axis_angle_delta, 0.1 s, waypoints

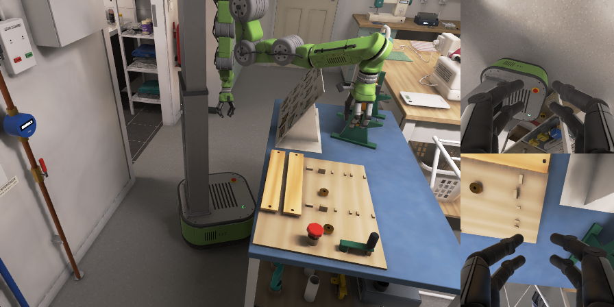R 380 -584 1056, 1 1 -100, 24 97 1, 38, tips 18 -27 146, 18 27 146, -18 27 146, -18 -27 147. L 135 388 604, -6 -20 -98, 98 19 -10, 40, tips 18 28 147, 18 -27 147, -18 -27 147, -18 27 147. Base. Camera -276 -1438 1574, 20 80 -56, 97 -22 3

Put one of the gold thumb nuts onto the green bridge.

right position: -7.6 -8.5 -5.3; rotation: -0.01 0.00 1.00 37.1; gripper: 3.8; index: 0.0 0.0 0.0; middle: 0.0 0.0 0.0; ring: 0.0 0.0 -0.1
left position: 0.0 0.0 0.0; rotation: 0.08 -0.99 -0.12 0.3; gripper: 3.9; thumb: 0.0 0.0 0.0; index: 0.0 0.0 0.0; middle: 0.0 0.0 0.0; ring: 0.0 0.0 0.0
base: 0.0 -0.1 0.0
